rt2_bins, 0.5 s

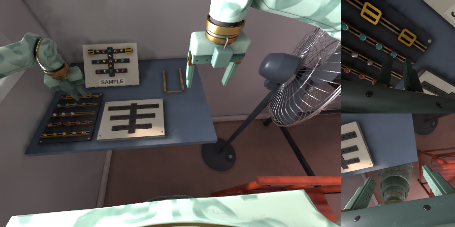R 421 -127 242, 0 0 -100, 0 -100 0, 90. L 561 346 62, 1 -1 -100, 34 -94 2, 21. Base. Camera 148 -6 505, 55 -4 -83, -8 -100 0

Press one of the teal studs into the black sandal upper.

0 128 128 128 128 128 128 47 124 133 102 128 128 128 206 128 128 128
